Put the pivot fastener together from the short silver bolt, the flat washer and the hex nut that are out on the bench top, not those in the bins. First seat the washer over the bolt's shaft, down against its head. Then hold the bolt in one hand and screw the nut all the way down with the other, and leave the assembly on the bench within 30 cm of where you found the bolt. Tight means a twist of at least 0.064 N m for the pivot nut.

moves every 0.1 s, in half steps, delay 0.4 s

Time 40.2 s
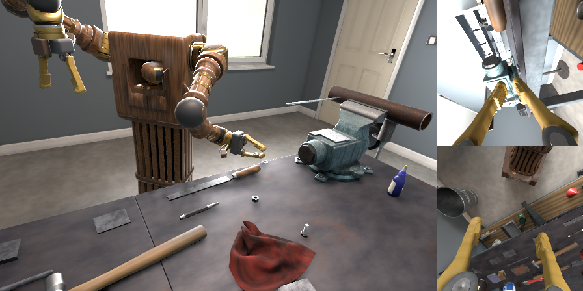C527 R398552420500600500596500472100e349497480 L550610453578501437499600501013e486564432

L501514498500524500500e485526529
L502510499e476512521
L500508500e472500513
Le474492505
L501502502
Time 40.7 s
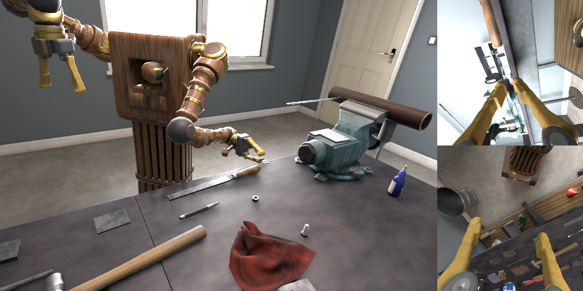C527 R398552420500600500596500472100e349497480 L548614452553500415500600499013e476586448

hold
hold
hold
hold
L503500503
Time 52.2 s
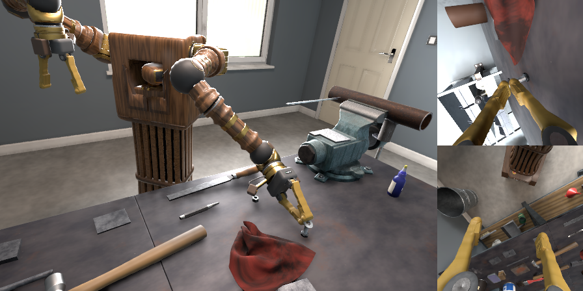C527 R398552420500600500596500472100e349498480 L560605362540536416484593532001e483536428

L501504504
L501504504
L501504504
hold
hold
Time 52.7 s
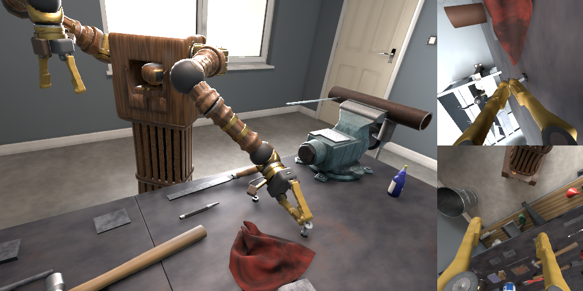C527 R398552420500600500596500472100e349498480 L560606362540536416484593532001e483537428

hold
hold
L501500502
L501502502
L501504504
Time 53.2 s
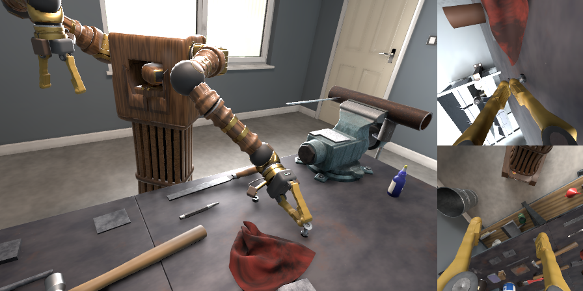C527 R398552420500600500596500472100e349498480 L560607362540536416484593532001e484537428

L501506504
hold
L501506504
L501506504
hold
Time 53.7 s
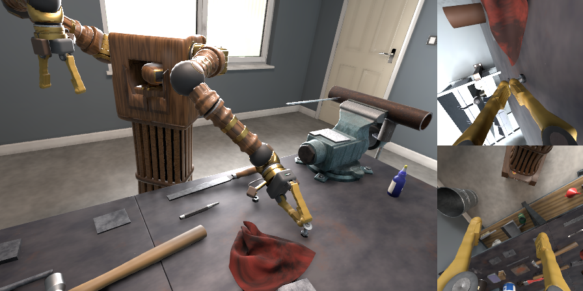C527 R398552420500600500596500472100e349498480 L560607362541535416484593532001e484538428

L501506502
hold
hold
hold
hold
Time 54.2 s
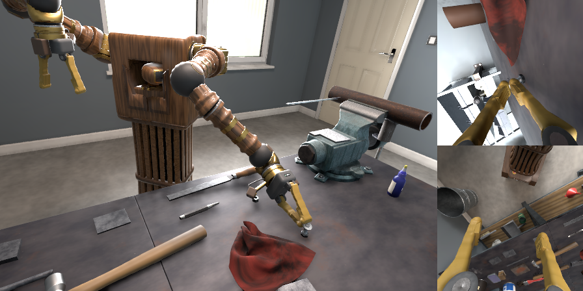C527 R398552420500600500596500472100e349498480 L560608362541535416484594531001e484538428

L501500504500500500513
L501498504
L500498506
L498496509e492516502
L496496516
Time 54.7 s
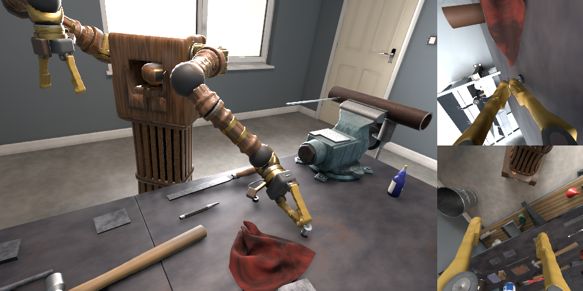C527 R398552420500600500596500472100e349498480 L560608362541535416484594531001e484539428

L493498522
L489498530
L486498535499498502500
L487494528495488514500
L493490522493474529500
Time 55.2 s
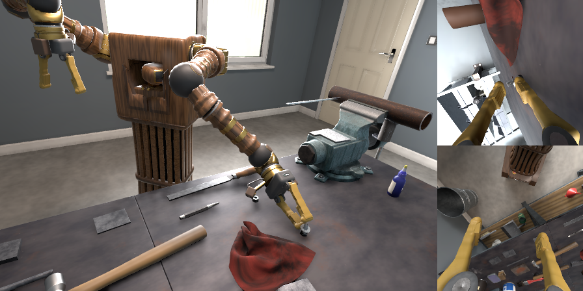C527 R398552420500600500596500472100e349498480 L559608363541535416484594532019e483539428

L500484515490458548500e531414498
L503482510488448563500e564384500
L502482506484440574500e588372506
L501484502485438578500e599384513
L499486496484436581500e598406520
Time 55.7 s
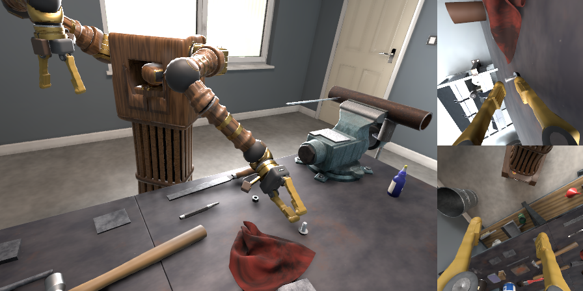C527 R398552420500600500596500472100e349498480 L557607368544537418474592528019e480536428

L500488494486438580500e594430521
L502490493484436581500
L504492493486436580500e569470517
L506494492486436580500e550490510
L506494492485438578500e534502504
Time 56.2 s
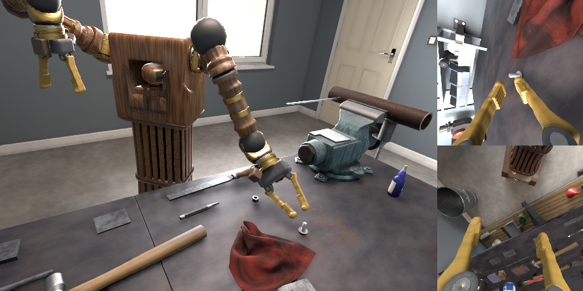C527 R398552420500600500596500472100e349498480 L557605368552556435424565494019e501508431

L507494494487446568500
L507494496489456554500
L506494498493470537500
L506496500495480522500
hold
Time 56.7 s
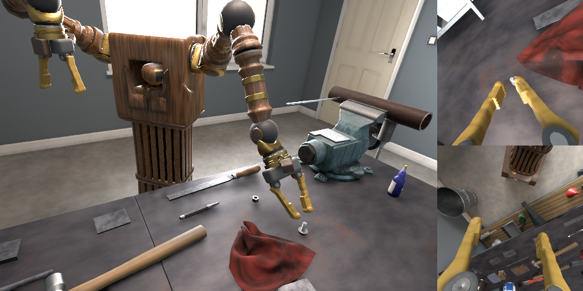C527 R398552420500600500596500472100e349498480 L558604366543574449412521457019e514500436

L506498507499494504500
hold
hold
hold
hold
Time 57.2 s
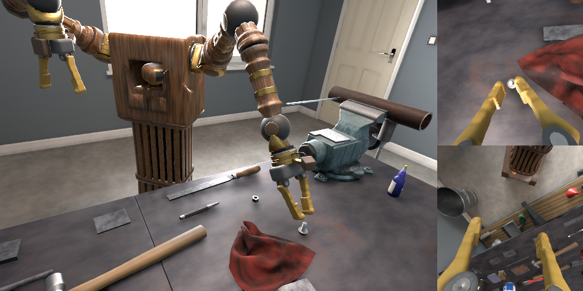C527 R398552420500600500596500472100e349498480 L558603364535581452419501442019e516500437

L508508506500500500507
L511516503
L513524503498498501500
L513526501
L511524503
L509520504
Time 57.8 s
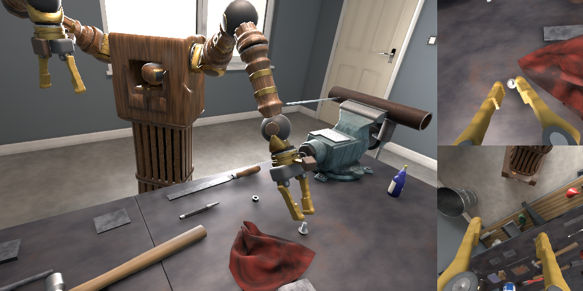C527 R398552420500600500596500472100e349498480 L558604364534581453419500442026e516500436

L509514504499498498500
L508510506
hold
L506500507
hold
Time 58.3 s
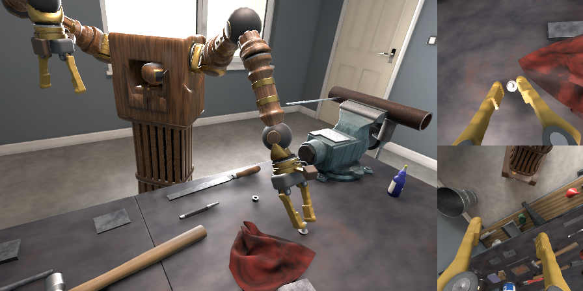C527 R398552420500600500596500472100e349498480 L559609363534581452419500441026e519504435

hold
hold
hold
hold
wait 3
L506498509500500500481
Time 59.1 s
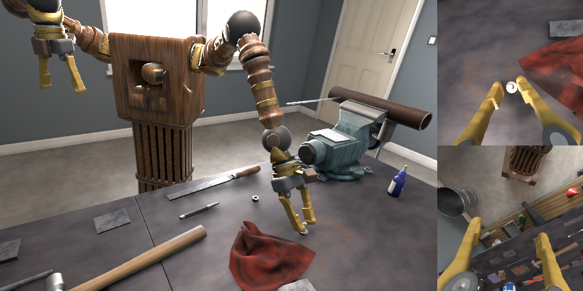C527 R398552420500600500596500472100e349498480 L559610363535581453419500441026e518506434

hold
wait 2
L504498509
L504498509500498500497
hold
hold
